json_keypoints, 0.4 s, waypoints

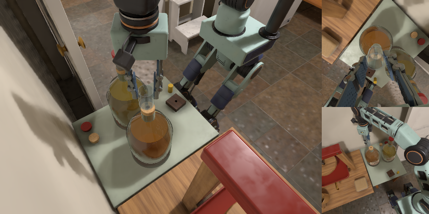R 596 212 412, 0 0 -100, 82 -57 0, 39. Base. Camera 744 484 790, -33 -46 -83, -82 57 1
{"arm": {"points": [595.7, 212.1, 532.4, 572.0, 228.8, 412.3, 620.3, 195.5, 412.5]}, "base": [0.0, 0.0, 0.000]}

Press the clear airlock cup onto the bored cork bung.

{"arm": {"points": [589.8, 204.5, 528.7, 582.0, 210.4, 408.7, 598.8, 198.8, 408.8]}, "base": [-0.1, 0.0, 0.000]}
